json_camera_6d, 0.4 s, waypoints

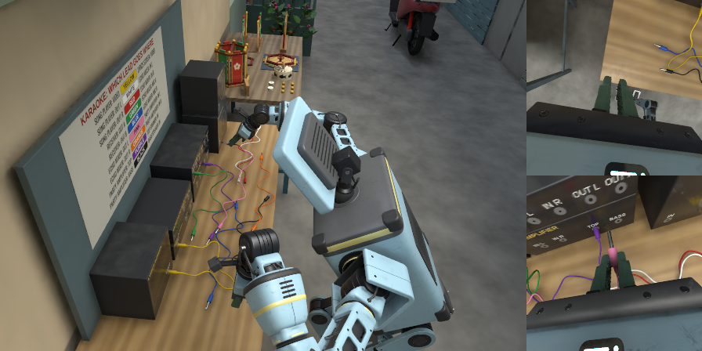R -142 -149 1861, -65 54 54, 17 -58 79, 12. L -66 311 1037, -27 75 60, 9 -60 80, 12. Base. Camera 1934, 4 -80 -60
{"right": {"position": [-0.142, -0.149, 1.861], "rotation": [-0.741, -0.608, -0.284, 0.175, -0.584, 0.793], "gripper": 0.012}, "left": {"position": [-0.066, 0.311, 1.037], "rotation": [-0.957, -0.274, -0.094, 0.093, -0.597, 0.797], "gripper": 0.012}, "base": [0.000, 0.000, 0.000]}

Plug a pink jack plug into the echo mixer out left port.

{"right": {"position": [-0.178, -0.134, 1.844], "rotation": [-0.743, -0.572, -0.348, 0.080, -0.592, 0.802], "gripper": 0.000}, "left": {"position": [-0.067, 0.311, 1.037], "rotation": [-0.957, -0.274, -0.094, 0.093, -0.598, 0.796], "gripper": 0.012}, "base": [0.000, 0.000, 0.000]}
